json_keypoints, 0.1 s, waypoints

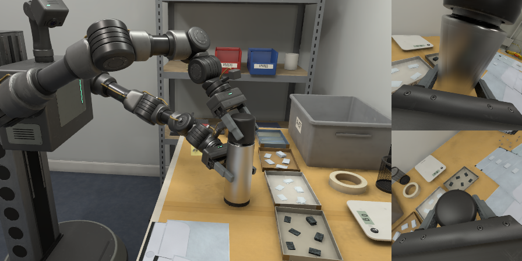R 747 -276 977, 58 -40 -71, -57 -82 0, 73. L 743 -277 848, 62 -76 -21, -77 -63 0, 74. Camera 671 -1084 1275, -7 93 -35, 100 8 2
{"right": {"points": [678.0, -228.2, 1062.1, 773.7, -238.3, 976.7, 721.2, -314.5, 977.2]}, "left": {"points": [668.3, -185.9, 872.2, 706.3, -306.6, 847.6, 779.1, -247.0, 847.4]}}

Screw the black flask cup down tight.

{"right": {"points": [687.0, -216.4, 1059.8, 773.9, -250.5, 975.1, 718.3, -304.2, 974.9]}, "left": {"points": [668.5, -186.8, 872.9, 713.1, -301.9, 847.3, 772.8, -252.8, 847.4]}}
